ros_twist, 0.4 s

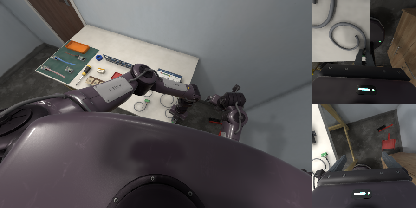R 439 -289 151, 32 -12 -94, -34 -94 0, 110. L 323 -68 16, -34 12 -93, -34 -94 0, 9. Camera 112 11 752, 38 9 -92, 23 -97 0

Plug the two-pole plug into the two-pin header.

right_twist: {linear: {x: 0.000, y: 0.000, z: 0.000}, angular: {x: 0.00, y: 0.00, z: 0.00}}
right_gripper: {position: 0.110}
left_twist: {linear: {x: -0.001, y: -0.001, z: 0.052}, angular: {x: 0.00, y: 0.00, z: 0.00}}
left_gripper: {position: 0.000}
